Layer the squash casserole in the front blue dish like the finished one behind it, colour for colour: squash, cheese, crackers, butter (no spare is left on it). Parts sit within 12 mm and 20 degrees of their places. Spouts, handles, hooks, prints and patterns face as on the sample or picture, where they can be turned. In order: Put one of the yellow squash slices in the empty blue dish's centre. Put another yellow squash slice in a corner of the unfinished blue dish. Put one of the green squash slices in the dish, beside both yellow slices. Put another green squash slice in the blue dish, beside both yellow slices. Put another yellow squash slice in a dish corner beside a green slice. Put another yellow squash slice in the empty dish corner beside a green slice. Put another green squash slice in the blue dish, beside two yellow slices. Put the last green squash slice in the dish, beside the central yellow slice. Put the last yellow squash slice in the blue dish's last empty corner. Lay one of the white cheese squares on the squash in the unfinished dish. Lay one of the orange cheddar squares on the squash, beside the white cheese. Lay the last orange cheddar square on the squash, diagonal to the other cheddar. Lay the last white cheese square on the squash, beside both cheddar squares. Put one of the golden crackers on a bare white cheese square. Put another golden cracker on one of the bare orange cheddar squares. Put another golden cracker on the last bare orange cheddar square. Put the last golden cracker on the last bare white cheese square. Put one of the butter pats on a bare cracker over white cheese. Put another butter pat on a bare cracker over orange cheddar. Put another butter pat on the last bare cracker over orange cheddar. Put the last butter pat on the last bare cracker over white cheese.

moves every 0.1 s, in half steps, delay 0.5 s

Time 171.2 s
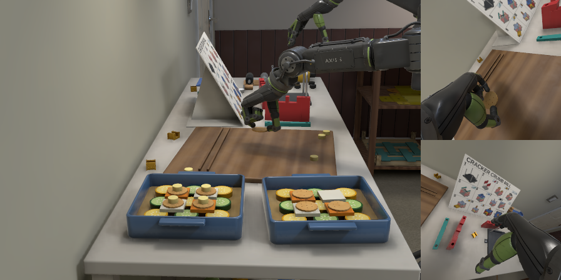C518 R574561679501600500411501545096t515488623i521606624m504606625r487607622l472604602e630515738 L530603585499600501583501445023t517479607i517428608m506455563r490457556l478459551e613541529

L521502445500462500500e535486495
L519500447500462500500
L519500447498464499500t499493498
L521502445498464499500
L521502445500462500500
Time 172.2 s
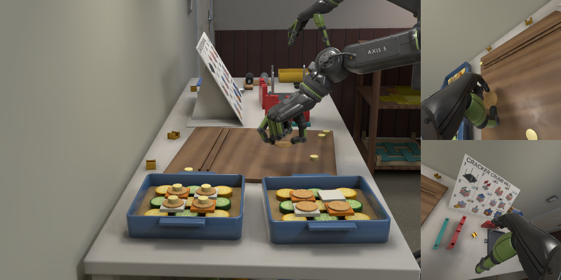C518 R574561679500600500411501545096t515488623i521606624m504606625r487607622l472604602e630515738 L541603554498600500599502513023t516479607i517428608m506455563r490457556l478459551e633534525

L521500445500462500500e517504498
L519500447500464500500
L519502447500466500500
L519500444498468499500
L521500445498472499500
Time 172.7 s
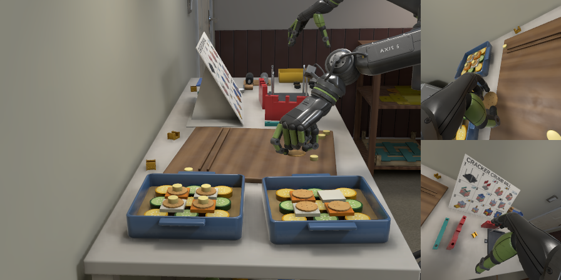C518 R574561679500600500411501545096t515488623i521606624m504606625r487607622l472604602e630515738 L546603540499600499590502544023t516479607i517428608m506455563r490457556l478459551e637532525

L519502447500476500500
L519502447500480500500
L521502445498486499500
L521504445498490499500
L518510448500494500500
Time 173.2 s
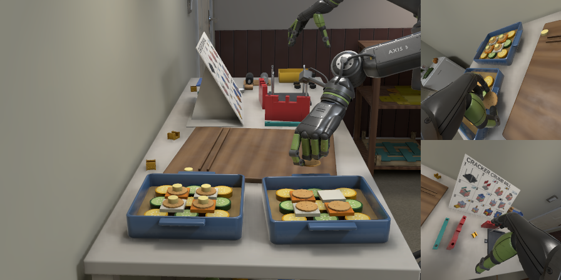C518 R574561679500600500411501545096t515488623i521606624m504606625r487607622l472604602e630515738 L551603522499600499568501573023t516479607i517428608m506455563r490457556l478459551e641532525

L515522458
L512530469
L507530485
L502524497
L500514503
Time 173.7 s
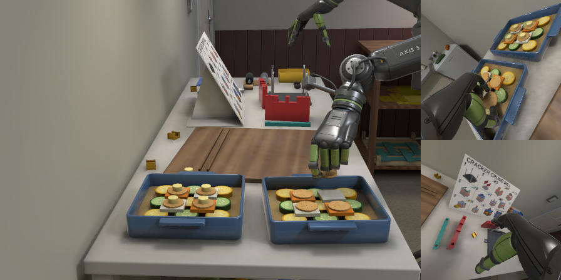C518 R574561679500600500411501545096t515488623i521606624m504606625r487607622l472604602e630515738 L556604508499600499557501582023t516479607i517428608m506455563r490457556l478459551e644531525

hold
hold
hold
L500500503t500497499i501504499
Lt501500500i500501500
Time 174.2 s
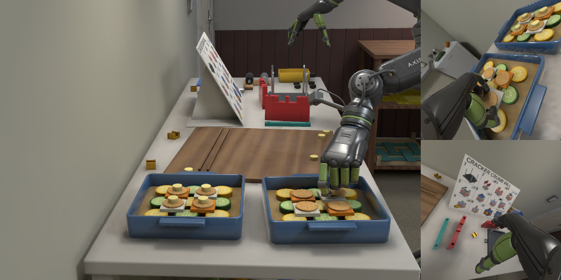C518 R574561679500600500411501545096t515488623i521606624m504606625r487607622l472604602e630515738 L559610501499600499556501583023t516479607i517428608m506455563r490457556l478459551e644532525

L502498501t500502500i500498500
L502494501t499504500i499495500
L500484503t499504500m500500501r500500501l500500501
L501476508m500501505r500501502e510500500
L503472525m500500506r500502506l501502505
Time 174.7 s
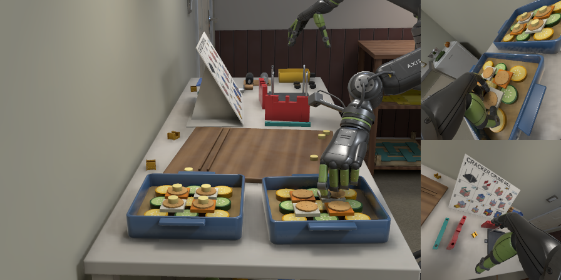C518 R574561679500600500411501545096t515488623i521606624m504606625r487607622l472604602e630515738 L559611501499600499556501583023t516479607i517428608m506455563r490457556l478459551e643532525

L504470544t501494500i501505500m500501510r500502509l501502508
L503480551500504500500t502489500
L503490551500508500500i501505500
L501498550500516500500t500499500i500505500
L501500550500524500500i500505500
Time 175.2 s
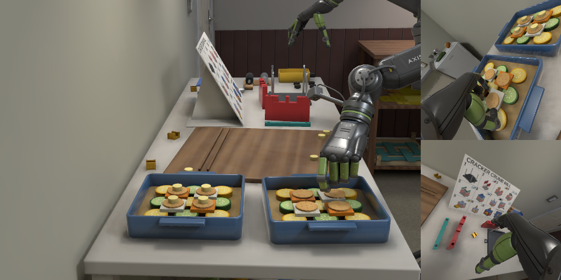C518 R574561679500600500411501545096t515488623i521606624m504606625r487607622l472604602e630515738 L559607503499600499556501583029t516484607i516423608m507456566r490458558l478459552e645532525

L504500549500530500500t499502499
L504500549500534500500t500498499
L504502549500536500500t500499499i500502499l500500499
L503502548501538498500t501497499i501504498m500500498r500500498l500500498
L501502550501538498500t501500500i500501500m499500500r500500499l501500500e512498502
